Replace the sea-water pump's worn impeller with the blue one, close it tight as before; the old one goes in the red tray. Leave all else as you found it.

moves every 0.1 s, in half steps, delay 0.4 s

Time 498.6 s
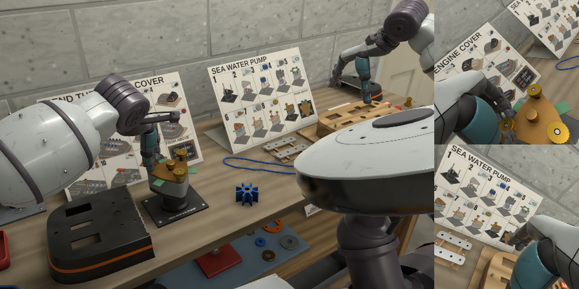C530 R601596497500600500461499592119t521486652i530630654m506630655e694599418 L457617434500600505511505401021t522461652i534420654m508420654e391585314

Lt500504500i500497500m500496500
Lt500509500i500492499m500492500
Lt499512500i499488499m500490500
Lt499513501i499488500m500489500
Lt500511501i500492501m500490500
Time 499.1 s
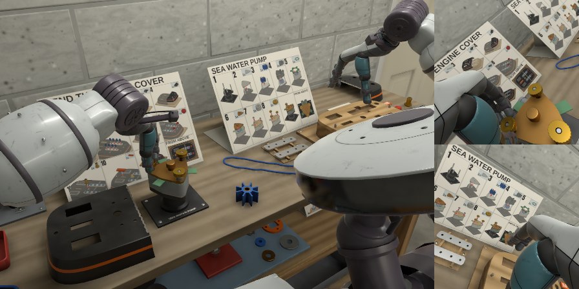C530 R601596497500600500461499592119t521486652i530630654m506630655e694599418 L456617434500600504511504401026t522464652i534417655m508418654e391585314

hold
Lt500504500
hold
hold
hold
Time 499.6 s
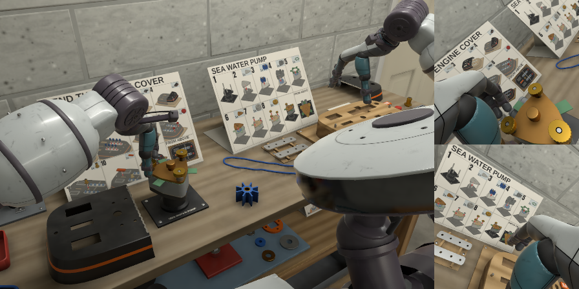C530 R601596497500600500461499592119t521486652i530630654m506630655e694599418 L456617434500600504511504401057t521480653i534403655m509403654e392585314

L500500502498502500500
L501502506492506500500
L501504512487510499500
L500506520485512499500
L506504529488510501500
L518502539
L525500542498500500500
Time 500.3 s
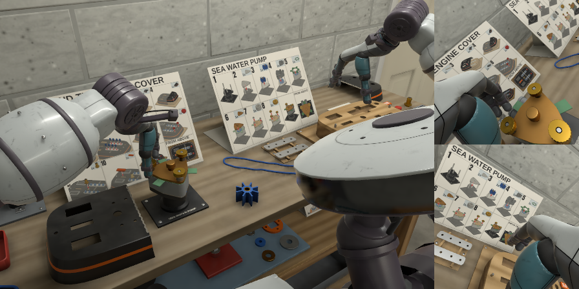C530 R601596497500600501461499592119t521486652i530630654m506630655e694599418 L456617434500600500508500400060t521482653i534402655m509401654e392585317

L518500539
L506500538500500500500t501493500e511492530
L489500535t498490500e508492521
L473500528t496488500
L464500516t492489499
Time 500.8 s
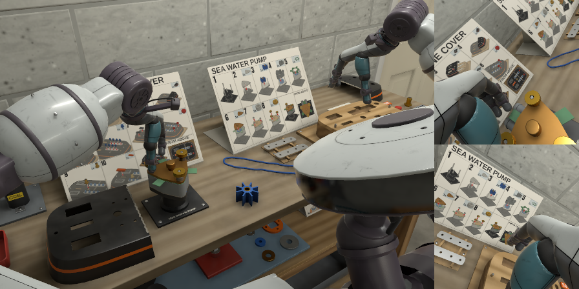C530 R601596497500600501461499592119t521486652i530630654m506630655e694599418 L460618443500600493503493400068t522490653i534402655m509401654e395583329

L459502500t488492499
L461504482t486498499
L473504469t489505500
L492502463t494509500
L509500465t498511501
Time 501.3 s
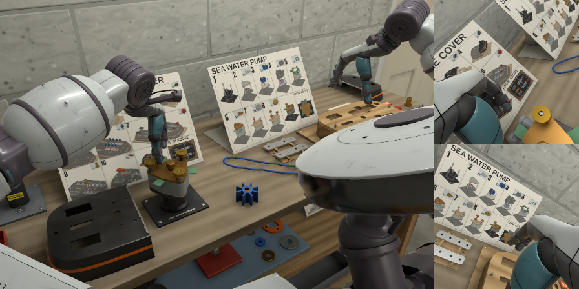C530 R601597497500600500461499592119t521486652i530630654m506630655e694599418 L457617450500600492504492400053t528475653i534402655m509401654e396583331

L521500475t502509501e497494484
L532500487t505507501
L535500503t507504501
L530500516t509500501
L520500528t509495500
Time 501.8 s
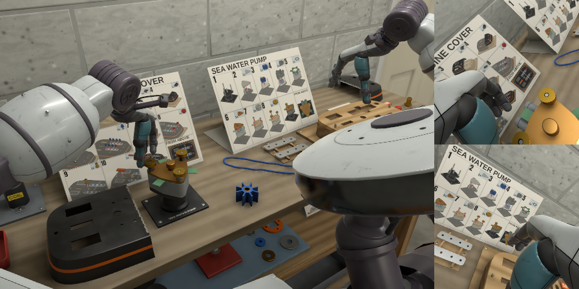C530 R600596497500600501461499592119t521486652i530630654m506630655e694599418 L453618442500600493503493400058t513480652i534402655m509401654e394584324

L507500535t507491500
L491500537t503488500
L476500530t499487500
L464500514t494489499
L461502498t490491499e494502481
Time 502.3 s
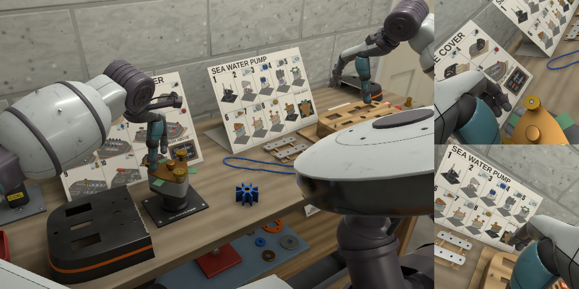C530 R601596497500600501461499592119t521486652i530630654m506630655e694599418 L460618444500600493503493400071t524492653i534402655m509401654e396583331

L462504484t488498500e489502466
L474504473t488505500
L490502463t490512501
L507502464t494515501
L522500471t500516502
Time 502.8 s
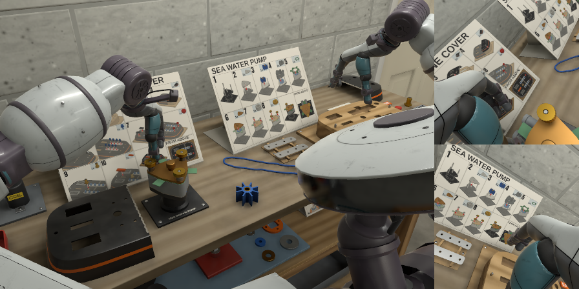C530 R601597497500600500461499592119t521486652i530630654m506630655e694600418 L455617449500600492503492400048t528470652i534402655m509401654e396583330

L534500485t504512501
L535500503t507508501
L530500516t508502501
L520500528t507497501
L505500534t505493501e509488525
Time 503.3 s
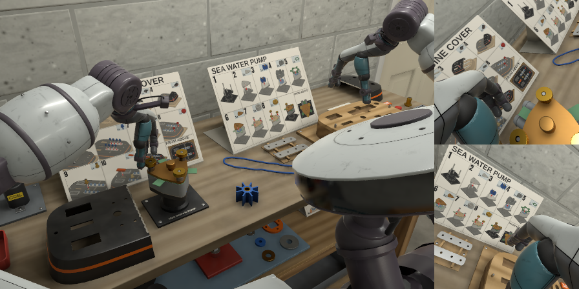C530 R600596497500600501461499592119t521486652i530630654m506630655e694599418 L455617441500600493503493400062t512484652i534402655m509401654e394584324

L491500535t502489500e508492521
L475500528t499487500
L464502516t494486499
L460500502t490489499
L460500486t488492499
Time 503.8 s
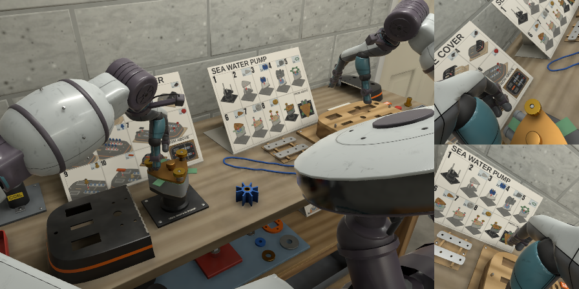C530 R601596497500600501461499592119t521486652i530630654m506630655e694599418 L460617446500600493503493400072t527494654i534402655m509401654e396582332

L469502472t485501500
L486504462t486509501
L504504462t488516502
L522502471t495519502
L529500482t501515501e498492492
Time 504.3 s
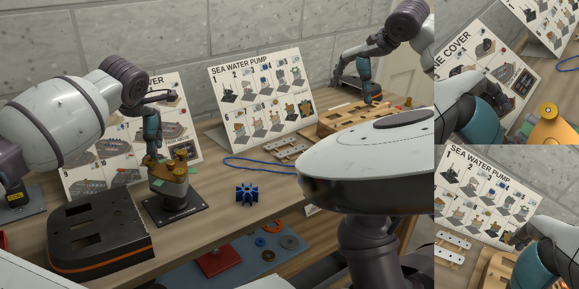C530 R601597497500600500461500592119t521486652i530630654m506630655e694600418 L453617448500600493504493400045t528467651i534402655m509401654e395583328

Lt505509500
L506500499t507504500
Lt507500500
Lt506497500
Lt503495500
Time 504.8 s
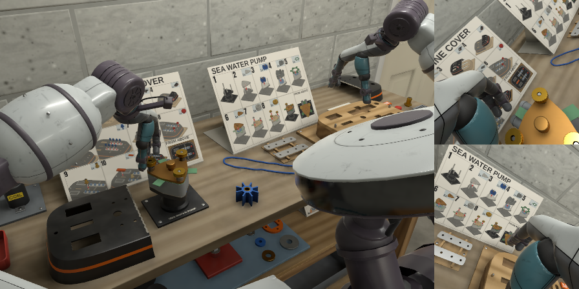C530 R601596497500600501461499592119t521486652i530630654m506630655e694599418 L456617441500600493503493400065t513486653i534402655m509401654e394583324

Lt502494500
L511500506t502493501
L523498513t502493501
L524498526t502492500
L513500534t502489500
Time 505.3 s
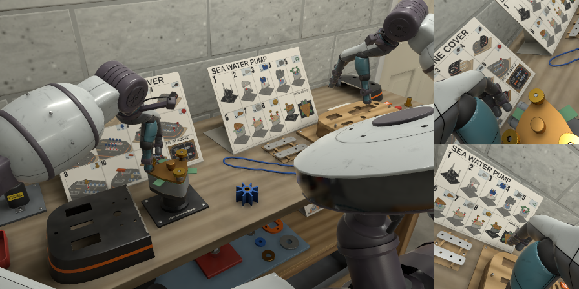C530 R601596497500600500461499592119t521486652i530630654m506630655e694599418 L456617441500600493503493400066t520488653i534402655m509401654e394583324

L498502537t500488499
L482502532t497487499
L470502521t495492499
L462502506t492495499
L465502489t493501500e493500475
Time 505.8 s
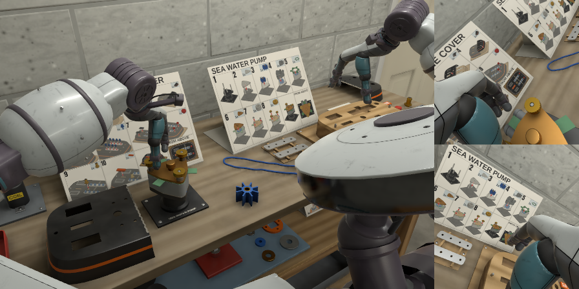C530 R601596497500600501461499592119t521486652i530630654m506630655e694599417 L461617445500600493503493400064t526486654i534402655m509401654e396582331

L473500477t495506500
L487500468t497509501
L503500465t500510501
L516502470t503509501
L528500478t505506501
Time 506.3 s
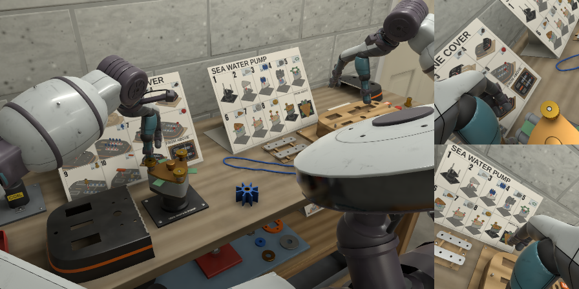C530 R600597497500600500461500592119t521486652i530630654m506630655e694599418 L453617448500600492503492400049t519471652i534402655m509401654e395583328

L524496470510500500500t506502501
L512490452522500499500t505499500
L501490457518500500500t503498500
Lt501498500
Lt500498500
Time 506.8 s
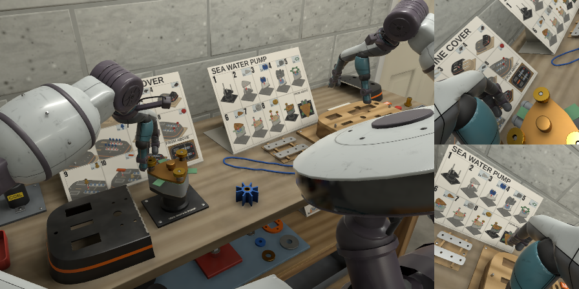C530 R600596497500600501461499592119t521486652i530630654m506630655e694599418 L455617441500600493503493400064t517486653i534402655m509401654e394584324

hold
L502502502t499499500
hold
L499498496t500497500i500503500m501502500
Lt500494500i500507500m501506500
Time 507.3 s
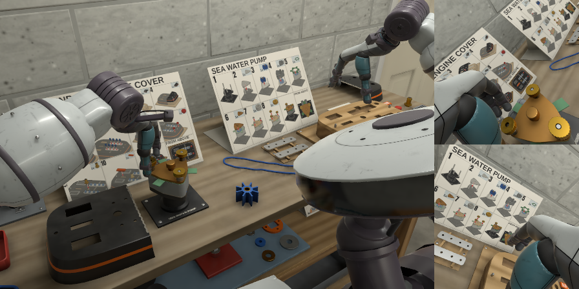C530 R601596497500600501461499592119t521486652i530630654m506630655e694599418 L456616434500600504503504400061t522483653i534402655m509401654e391586314

Lt500491500i500510500m500509500
Lt500490500i500511500m500510500
Lt500489500i500511500m500511500
Lt500490500i500510500m500511500
Lt500490500m500511500
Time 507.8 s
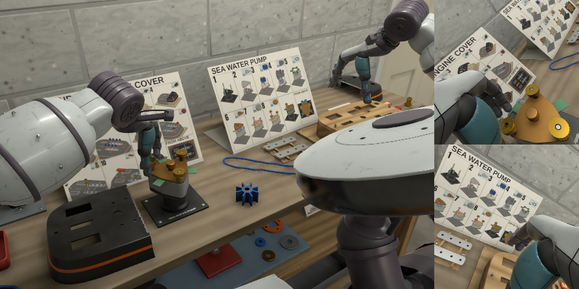C530 R601596497500600501461499592119t521486652i530630654m506630655e694599418 L456616434500600504503504400052t522479653i534407655m509405654e391586314

Lt500491500i500507500m500505500
Lt500499500i500501500m500499500
Lt500494497i499505498m500504498
Lt501485495i498509497m499508497
Lt502484495i498510497m499509497
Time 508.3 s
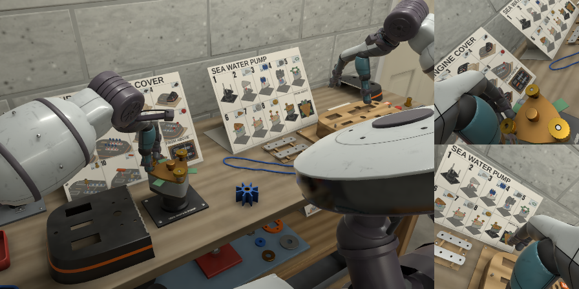C530 R601596497500600500461499592119t521486652i530630654m506630655e694599418 L456616434500600504503504400023t522464654i534421655m509421655e391586314

hold
hold
L500498500
hold
L500496500
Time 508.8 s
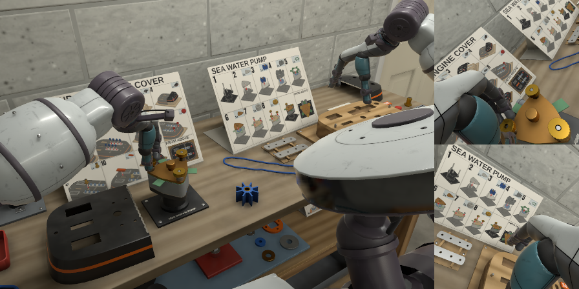C530 R601596497500600500461499592119t521486652i530630654m506630655e694599418 L457616434500600504503504400020t521462653i534422655m509422654e391586314

L500494500
L500492500
L500490500e502488498
L500478500502498500500
L502466502502496500500
L523466512500492500500
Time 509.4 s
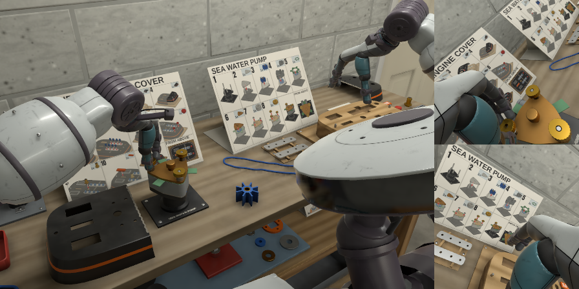C530 R601596497500600500461499592119t521486652i530630654m506630655e694599418 L457615434500600504503504400020t521462653i534422655m509422654e391586314

L548474525498490500500t502483495i498510497m500508497
L573494538498488500500t502481494i498511496m500510496e525468579
L589510545500486500500t502479493i498512496e534466591
L595518545500486502500e539470598
L593522544500486502500e545472599
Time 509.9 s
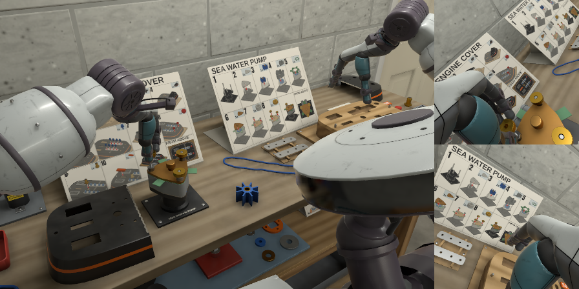C530 R600596497500600501461499592119t521486652i530630654m506630655e694599418 L460608436500600504507504400020t521462653i534422655m509422654e394581320

L586536541502484500500
L573556534502484500500
L545582521500484500500e525518558
L521598510500484500500e515530540
L507602503502486500500e503538524
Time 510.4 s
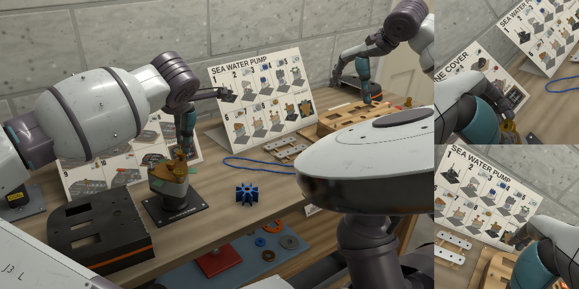C530 R601596497500600500461500592119t521486652i530630654m506630655e694599418 L483612448499600504520504402020t521462653i534423655m509422654e404574346

L502600500502488500500e500542518
L500582498500490500500t503481495i498511497
L500564498500492500500t503483495i498510497m499509496
L500542500t503481495i498511497m499510496
L500528500t502485496i499508497m500507497
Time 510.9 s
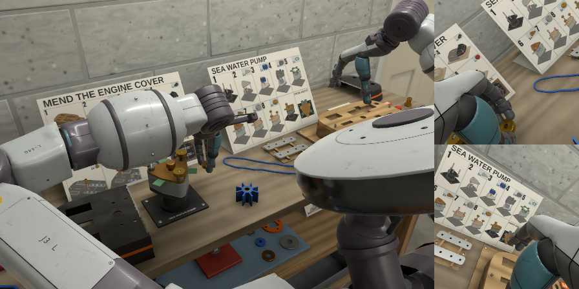C530 R601596497500600501461499592119t521486652i530630654m506630655e694599418 L492635452499600504534504406020t521462653i534423655m509422654e408582357

L500514500t502483495i499510497m500508497
Lt502480494m500509497
Lt503478493i498511496m499510496
hold
hold
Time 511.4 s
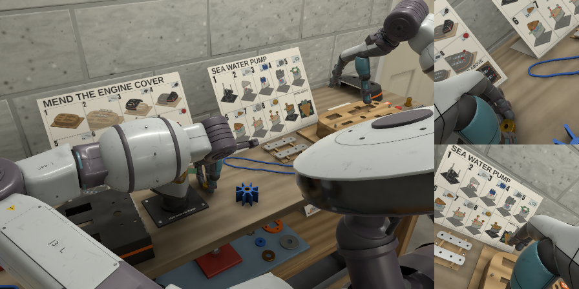C530 R601596497500600501461499592119t521486652i530630654m506630655e694600418 L492649452499600504538504408020t521463653i534423655m509422654e408588359

L500502500m500510496
L500506500
L500500500
hold
hold
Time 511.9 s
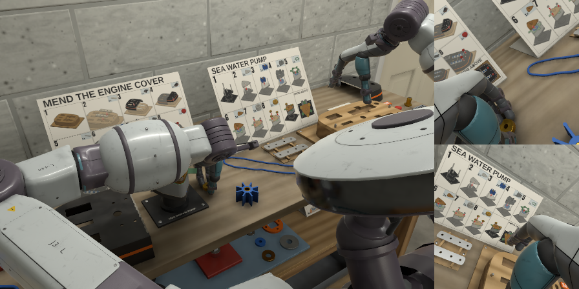C530 R601596497500600500461499592119t521486652i530630654m506630655e694600418 L492649452499600504538504408020t521462653i534423654m508422654e408588359

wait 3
Lt502482494i498510497m500509496
Lt501492498i499504499m500504499
Lt500501500i500499500m499500500
Lm500499500
hold
Lt500501500i500499500m500499500
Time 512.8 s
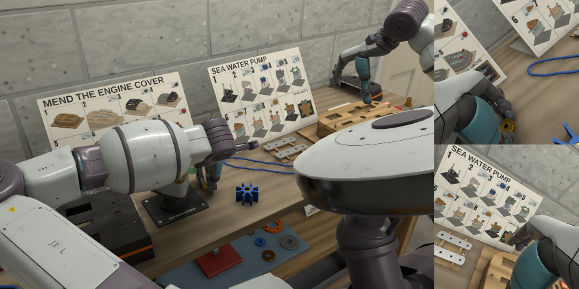C530 R601596497500600500461499592119t521486652i530630654m506630655e694600418 L492649452499600504538504408020t521463653i534423654m509422654e408588359

Lt500502500i500498500m500498500
Lt500506500i500493500m500493500
Lt500511500i500490500m500490500
Lt500512500
Lt500511500
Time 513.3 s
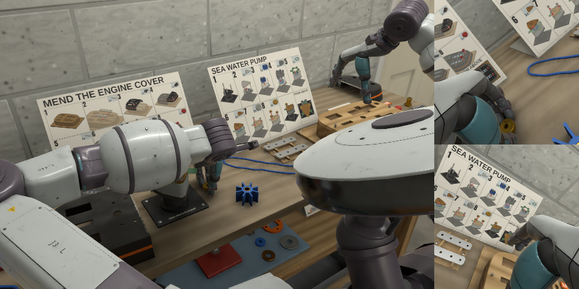C530 R601596497500600500461499592119t521486652i530630654m506630655e694600418 L492649452499600504538504408024t521465653i534420655m509420655e408588359

hold
L500500500t501504500
L500482500t501501501
L500456500t501500501
L498428498500502500500t500495500e502464489
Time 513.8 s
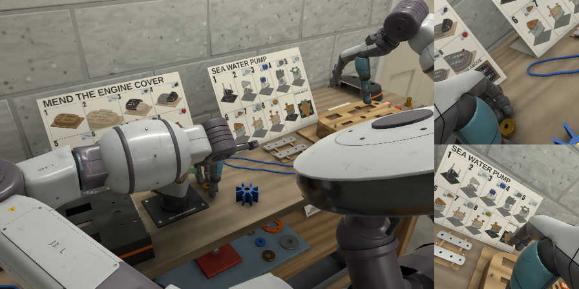C530 R601596497500600500461499592119t521486652i530630654m506630655e694600418 L492649452499600504538504408048t521478653i534410655m509410655e408588359

L495410497500506500500t500495500e500452482
L480404492500508500500t499495500e491454465
L460406486500508500500
L445410483500508500500
L439420480500508500500
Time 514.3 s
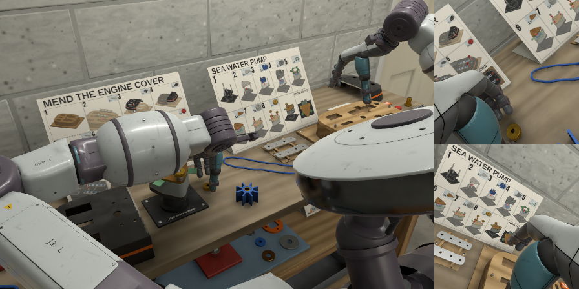C530 R601596497500600500461499592119t521486652i530630654m506630655e694600418 L492638452499600504537504407048t522478653i534410655m509410655e408581357

L447434481500506500500e478484443
L458448484498504500500
L476470493498502500500
L492490500
hold
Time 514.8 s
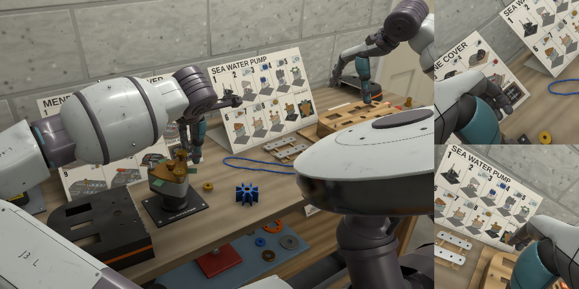C530 R601596497500600500461499592119t521486652i530630654m506630655e694600418 L479614448499600505530505405044t521474653i534410655m509410655e402575342

hold
L500514500
L502526500
L500528500
L500524502
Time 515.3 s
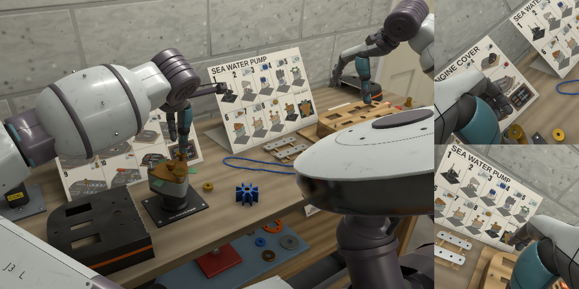C530 R601596497500600500461500592119t521486652i530630654m506630655e694600418 L475609446499600504528504404044t521474653i534410655m509410655e401574339

L500524500
L500522500
L500514500
hold
hold
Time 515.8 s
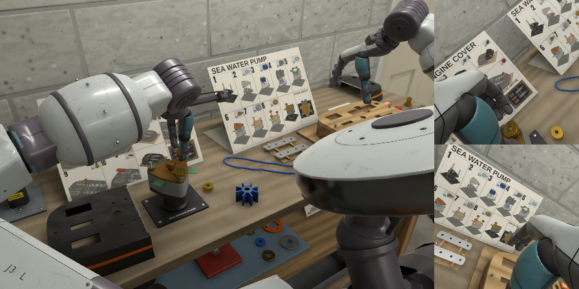C530 R601596497500600500461499592119t521486652i530630654m506630655e694600418 L476615446499600504529504404044t521474653i534410655m509410655e400578339

hold
Lt500496500i499504500m501504500
Lt500493500i499507500m501507500
Lt500490500i500510500m500510500
Lt500489500i500510500m500511500
Lt500493500i500507500m500504500
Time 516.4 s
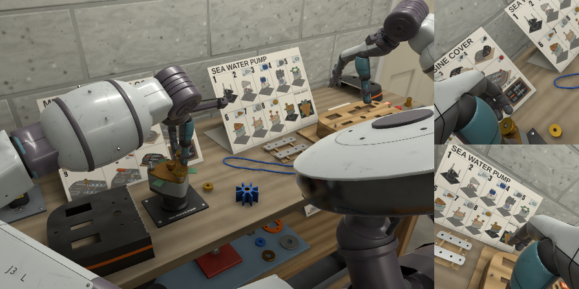C530 R601596497500600500461499592119t521486652i530630654m506630655e694600418 L475617446499600504529504404042t521473653i534411655m509410655e400579339

Lt501495498i499502499m500502498
Lt502485494i499506497m499506496
Lt503475491i498511496m499511495
L500498500500484500500t503475491i498512496m499511496e508482509
L500498502500456500500i498512496m499511496
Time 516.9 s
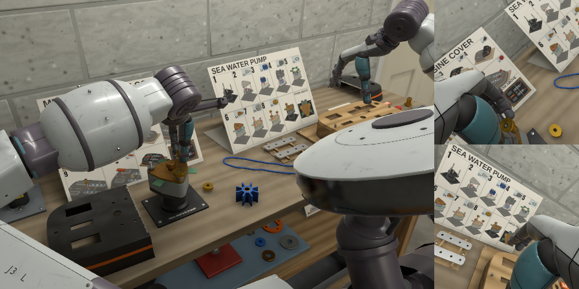C530 R601596497500600500461499592119t521486652i530630654m506630655e694600418 L475617446499600504529504404023t521464654i534421655m509420655e400579339

L500498502500434502500i498513496
L500498502500422502500t502475492m500511496e548464572
L498498502498418502500
L498498502498418502500e559462575
L498498500498438502500e550460553
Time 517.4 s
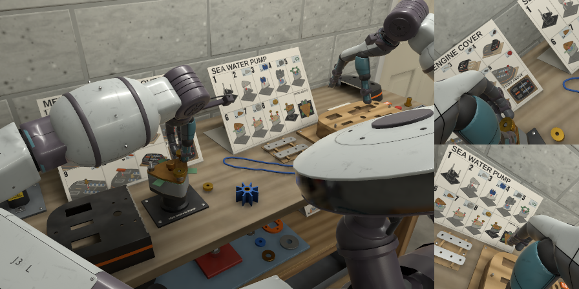C530 R601596497500600501461499592119t521486652i530630654m506630655e694599418 L476618446498600504554504416019t522462652i533422654m508422653e404574346

L498498500499470504500
hold
hold
hold
L500500500500500500500
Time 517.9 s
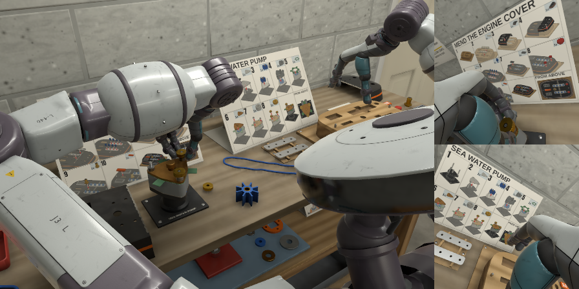C530 R601597497500600500461500592119t521486652i530630654m506630655e694600418 L476617446496600502591504460020t521462653i533422654m509423654e415566360

hold
hold
hold
L500500500
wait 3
Lt502482494i499508497m500507497
L498498500t501495498i500502499m500502499
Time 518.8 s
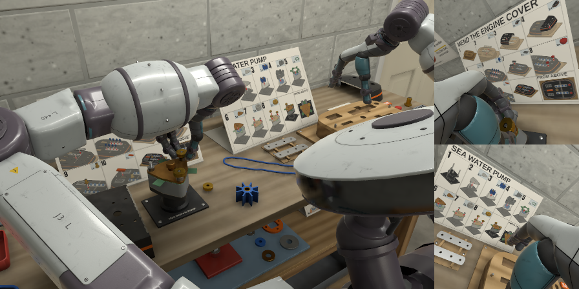C530 R601596497500600500461499592119t521486652i530630654m506630655e694600418 L476617446496600502592504460020t521462653i534422654m509422654e416566361

L496498499t500501500i500499500m500499500
hold
Li500499500m500499500
Lt500499500i500499500m500499500
L500500500t500502500i500496500m500497500
Lt500506499i500493500m500493500
Lt500511500i500489501m500489501
Lt500512500i500488500m500488500
Lt500511500i500488500m500488500
Lt500507500i500493500m500492500
